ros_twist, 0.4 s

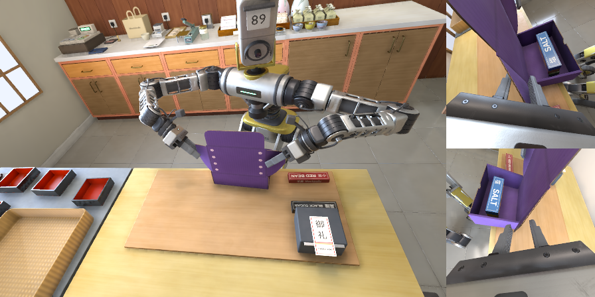R 442 -28 160, -13 75 -65, 74 51 44, 37. L 359 225 159, 35 -68 -64, -89 -3 -45, 34. Base. Camera 825 436 700, -55 -49 -67, -56 82 -13

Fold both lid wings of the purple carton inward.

right_twist: {linear: {x: 0.009, y: 0.009, z: 0.000}, angular: {x: 0.00, y: 0.00, z: 0.00}}
right_gripper: {position: 0.034}
left_twist: {linear: {x: 0.014, y: 0.003, z: -0.001}, angular: {x: 0.00, y: 0.00, z: 0.00}}
left_gripper: {position: 0.034}
cmd_vel: {linear: {x: 0.000, y: 0.000}, angular: {z: 0.000}}
